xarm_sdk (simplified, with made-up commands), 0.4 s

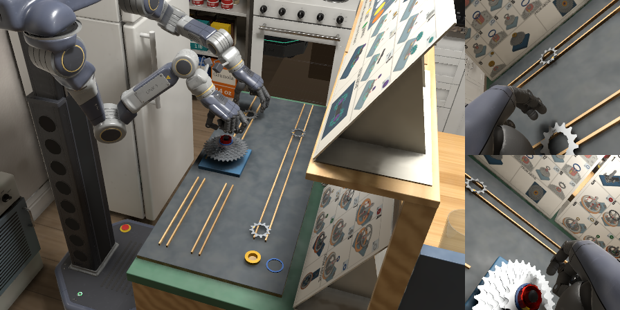R 436 5 117, 0 0 -100, 100 1 0, 31, tips 16 15 108, 16 79 108, 6 43 74, -10 41 65, -21 39 59. L 436 270 56, 2 0 -100, -100 0 -2, 75, tips 15 -2 124, 24 -92 125, 6 -92 125, -10 -40 66, -21 -39 59. Base. Camera 780 -1077 899, -23 76 -61, 95 30 3
right.set_servo_cartesian([435.7, 4.9, 117.1, -179.8, 0.2, 90.3])
right.set_gripper_position(274)
right.move_thumb(15.6, 15.2, 107.5)
right.move_index(16.0, 78.7, 107.6)
right.move_middle(6.1, 43.5, 74.2)
right.move_ring(-9.9, 40.8, 65.4)
right.move_little(-21.1, 39.2, 59.4)
left.set_servo_cartesian([435.8, 269.9, 56.4, -179.1, -0.1, -89.8])
left.set_gripper_position(666)
left.move_thumb(14.9, -1.6, 124.2)
left.move_index(23.5, -91.7, 125.5)
left.move_middle(6.2, -91.8, 125.5)
left.move_ring(-9.7, -40.5, 65.8)
left.move_little(-21.0, -38.9, 59.3)
base.move(0.0, 0.0, 0.0)

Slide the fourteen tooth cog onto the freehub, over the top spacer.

right.set_servo_cartesian([436.3, 4.6, 119.5, -179.7, 0.2, 90.3])
right.set_gripper_position(275)
right.move_thumb(15.6, 15.1, 107.6)
right.move_index(15.9, 78.8, 107.6)
right.move_middle(6.2, 43.6, 73.5)
right.move_ring(-9.9, 39.9, 65.9)
right.move_little(-20.7, 39.3, 59.6)
left.set_servo_cartesian([435.8, 269.6, 56.6, -179.1, -0.1, -89.8])
left.move_thumb(14.9, -1.7, 124.2)
left.move_index(23.5, -91.1, 125.4)
left.move_middle(6.1, -91.6, 125.5)
left.move_ring(-9.7, -40.4, 65.0)
left.move_little(-21.6, -38.9, 59.4)
base.move(0.1, 0.0, 0.0)
